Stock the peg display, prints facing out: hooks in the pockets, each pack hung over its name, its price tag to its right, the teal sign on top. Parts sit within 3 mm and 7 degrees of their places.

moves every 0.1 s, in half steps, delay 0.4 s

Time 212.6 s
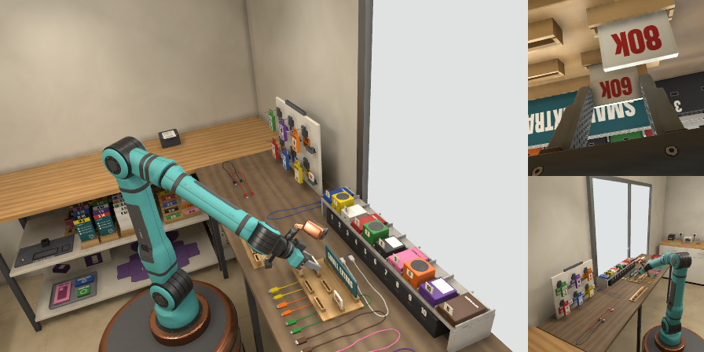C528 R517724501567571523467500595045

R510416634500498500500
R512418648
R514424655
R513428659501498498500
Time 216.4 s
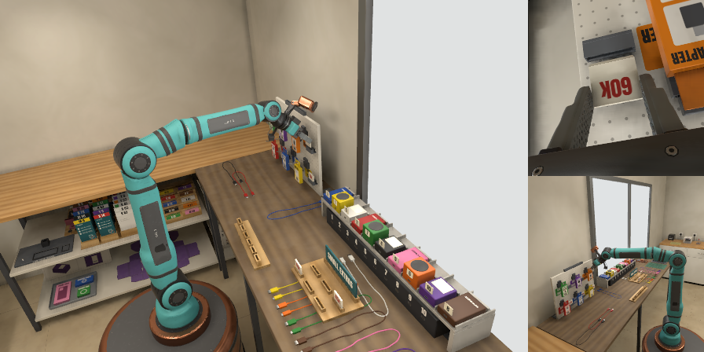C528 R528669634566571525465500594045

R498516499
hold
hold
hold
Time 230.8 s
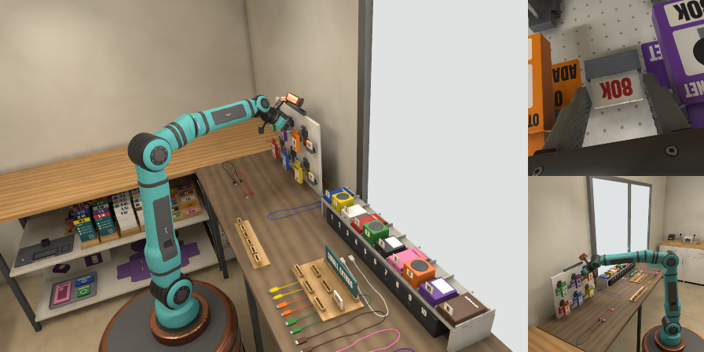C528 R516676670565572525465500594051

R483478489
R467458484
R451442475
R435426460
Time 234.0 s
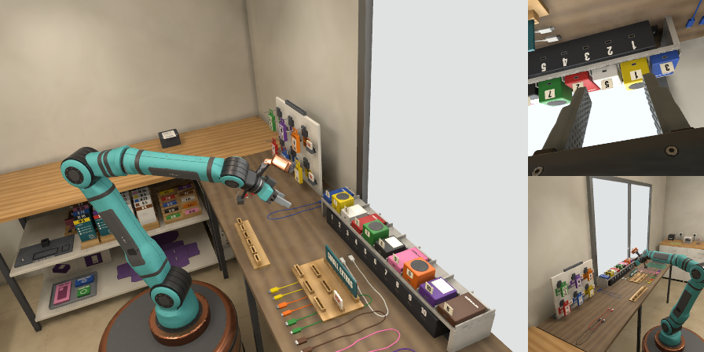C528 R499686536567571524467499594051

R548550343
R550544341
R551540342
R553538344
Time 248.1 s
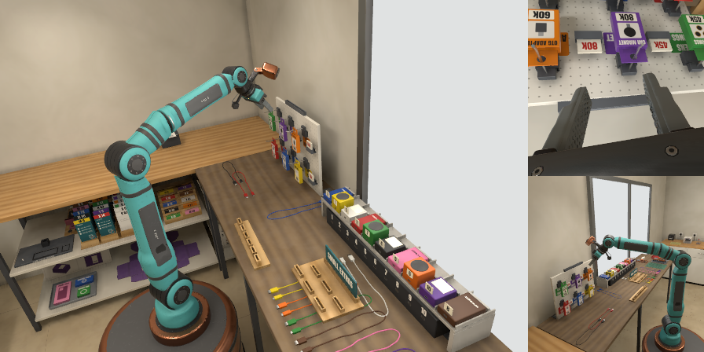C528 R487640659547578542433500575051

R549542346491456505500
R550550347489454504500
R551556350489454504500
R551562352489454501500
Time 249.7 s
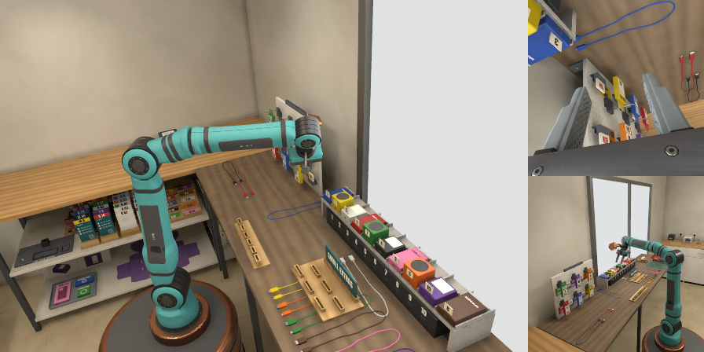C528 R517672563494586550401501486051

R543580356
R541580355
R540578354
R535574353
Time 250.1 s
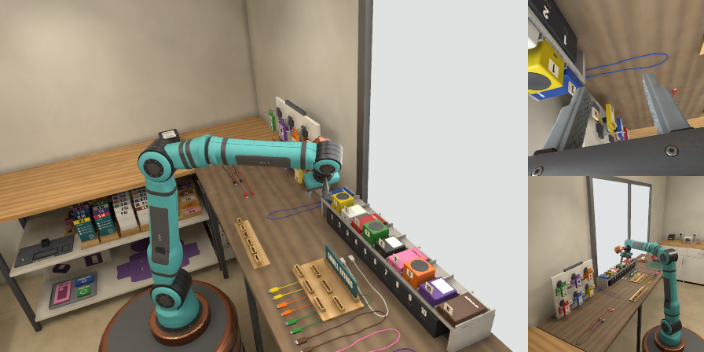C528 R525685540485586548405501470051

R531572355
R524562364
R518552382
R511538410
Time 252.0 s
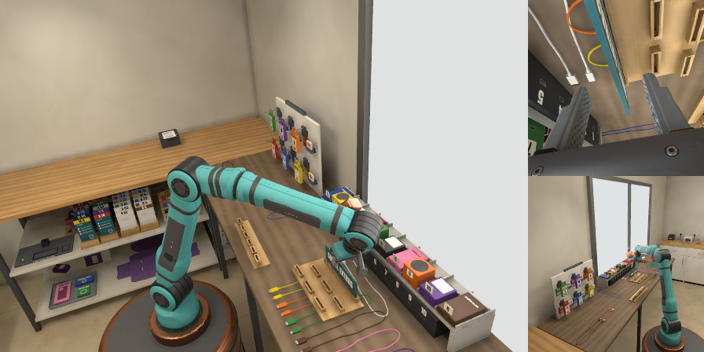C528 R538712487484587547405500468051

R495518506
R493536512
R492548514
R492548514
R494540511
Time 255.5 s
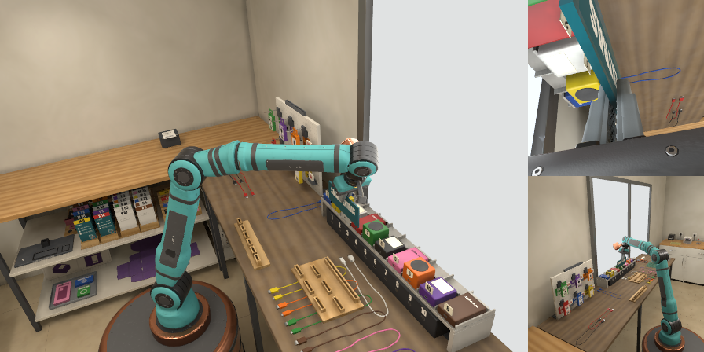C528 R546679531483587547405499467004

R469420648
R466424651
R464426651
R461430652
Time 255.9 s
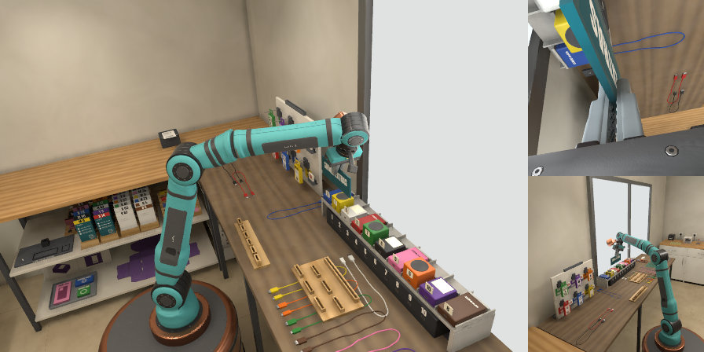C528 R543665554483587547406499467004

R460432653
R458436655501498498500
R458440655
R459444658
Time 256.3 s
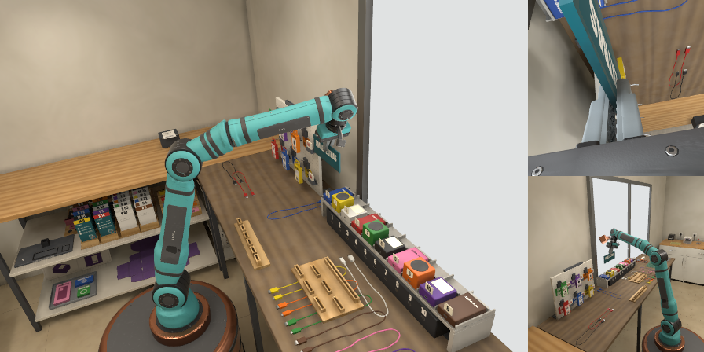C528 R538653578483587547406499467004

R459446658
R459450658
R460452659
R460456659
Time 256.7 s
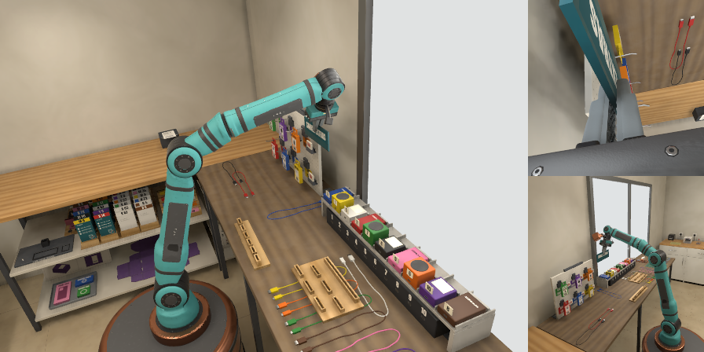C528 R532643602483587546406500466004

R463460661
R465464663
R467466664
R471472665
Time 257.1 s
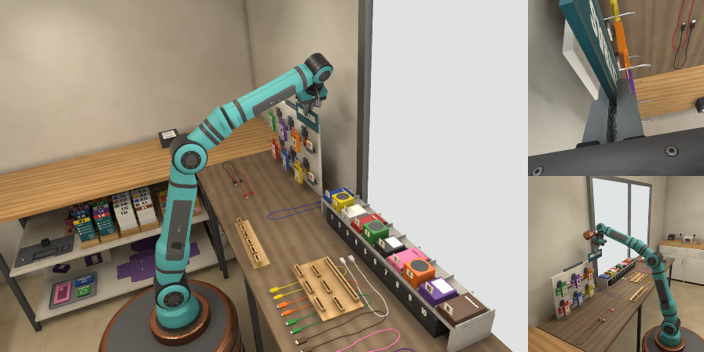C528 R526635627483587546406500466004

R473478662
R482488648
R488498627
R495508592
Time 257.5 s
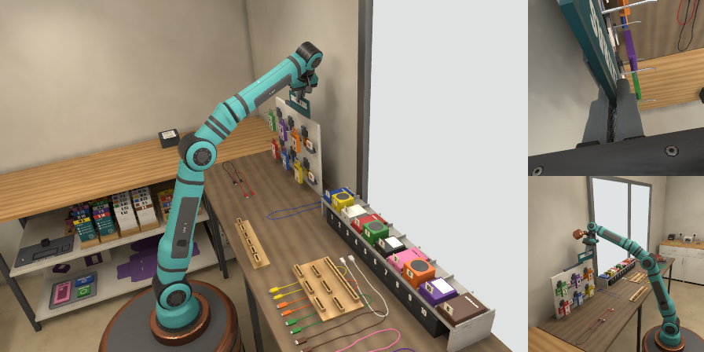C528 R521630653483587546406500466004

R497512559
R501508528
hold
R500500500
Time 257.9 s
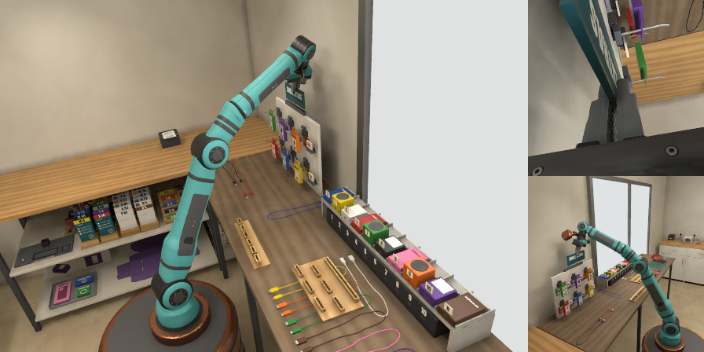C528 R519628677483587547406500466004

hold
hold
hold
hold
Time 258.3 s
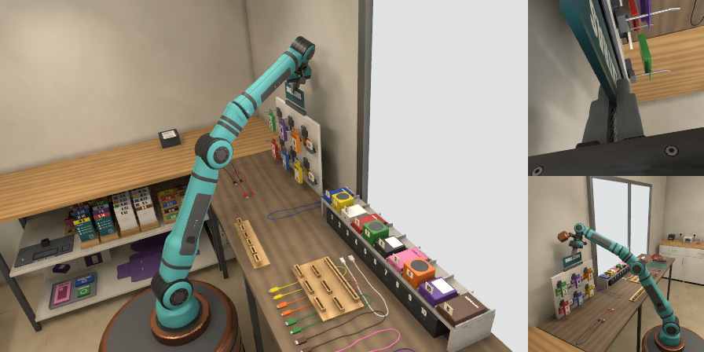C528 R519630683483587547406500466004

hold
R499496494
R499496492
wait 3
R498504499
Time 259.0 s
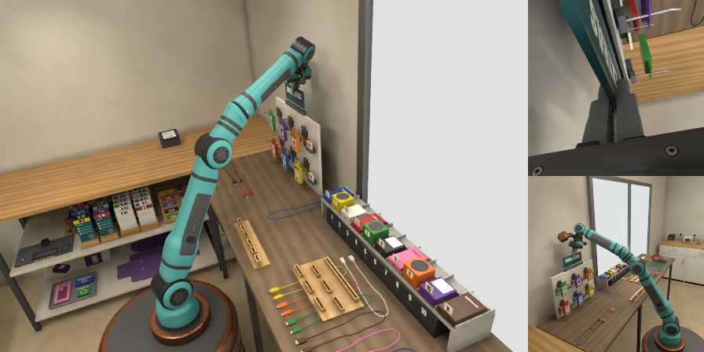C528 R519630683483587547406500466004

R497512498
R497522498
R498528496
R498530496
R500528497
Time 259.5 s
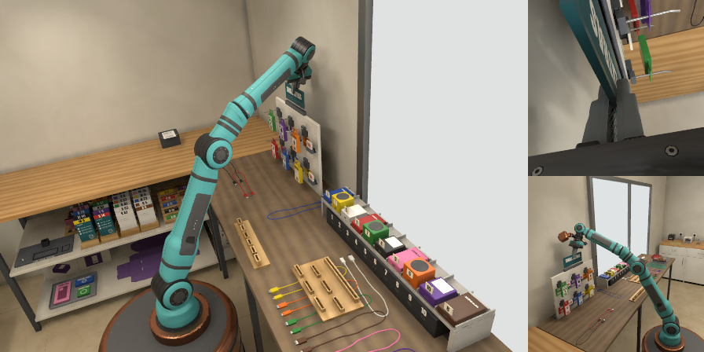C528 R519630682483587547406500466004

R498518496
R498506496500500500500
hold
hold
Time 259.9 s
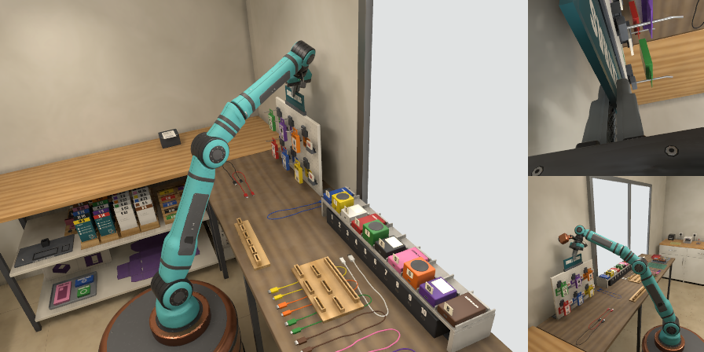C528 R519635682483587547406500466004

R500498497500500500518
hold
hold
hold
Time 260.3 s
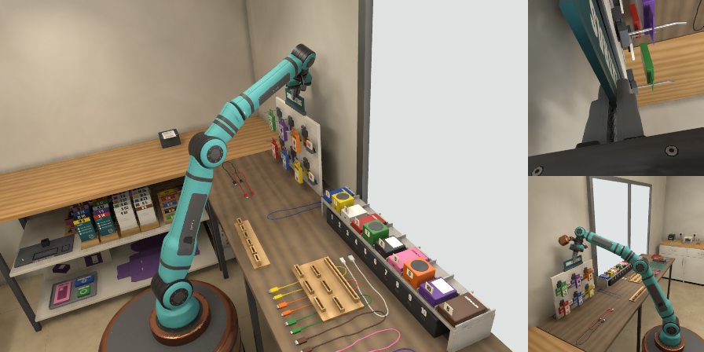C528 R519637682483587547406500466004

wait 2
R499486492
R501472483
R505446471
R506426459
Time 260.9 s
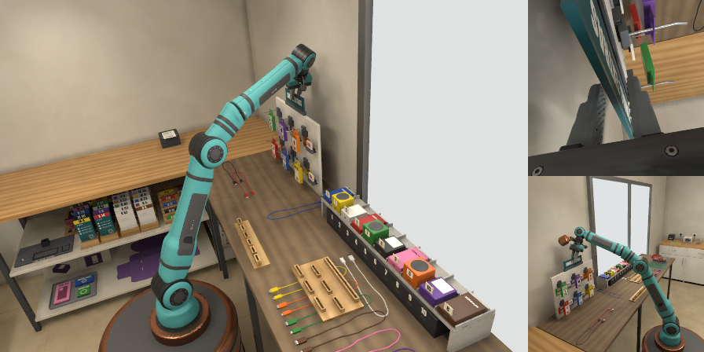C528 R519637682483587547406500466022

R495414451
R478418450
R455446460
R436474468
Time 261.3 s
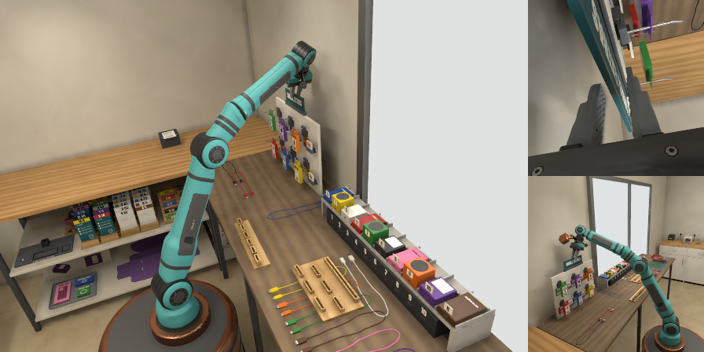C528 R519633680483587547406500466022

R422496473
R415502469
R406492468
R403480465
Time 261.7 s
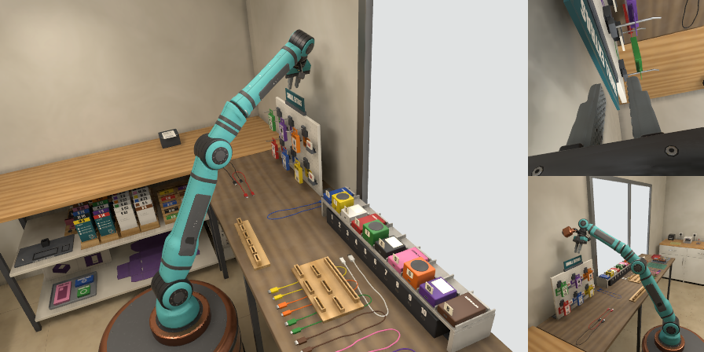C528 R516622673483587547406500466022

R415476472
R438482479
R464490487
hold
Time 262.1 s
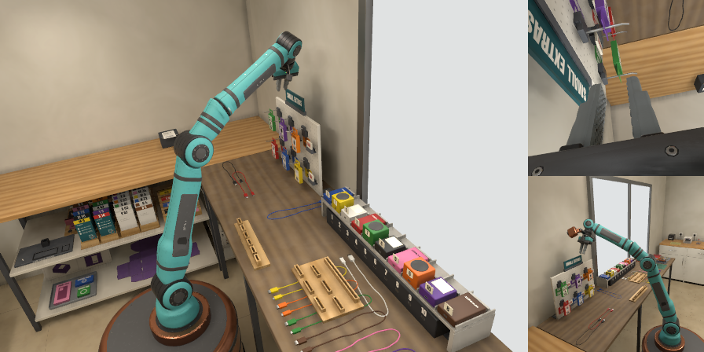C528 R503621669483587547406500466022

hold
hold
hold
hold
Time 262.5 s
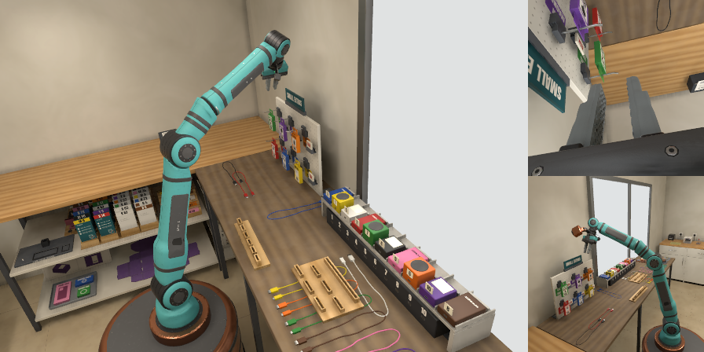C528 R493619666483587547406500466022

hold
hold
hold
hold
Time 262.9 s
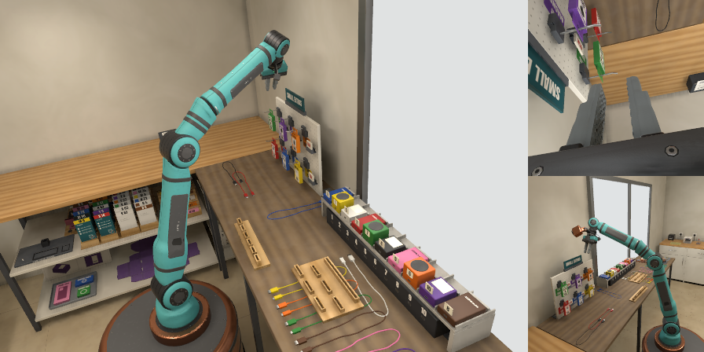C528 R493619666483587547406500466022

hold
hold
hold
hold
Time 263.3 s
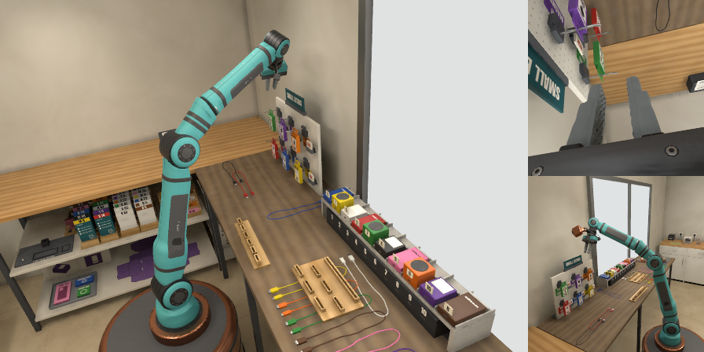C528 R493619666483587547406500466022

done
